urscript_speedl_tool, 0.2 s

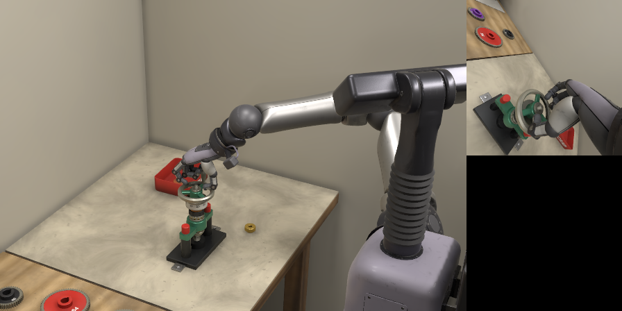R -73 837 1377, -6 100 2, -95 -6 29, 22, tips 14 15 91, 14 63 91, 5 36 62, -9 34 55. Base. Camera 1848, 1 48 88, 100 -1 0

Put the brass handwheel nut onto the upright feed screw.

speedl(in_tool([-0.013, -0.005, -0.116, 0.01, 0.00, 0.07]), a=5)
rq_move(186)
set_thumb([0.000, 0.000, 0.000])
set_index([0.000, 0.000, 0.000])
set_middle([0.000, 0.000, 0.000])
set_ring([0.000, 0.000, 0.000])
set_base([0.000, 0.000, 0.00])
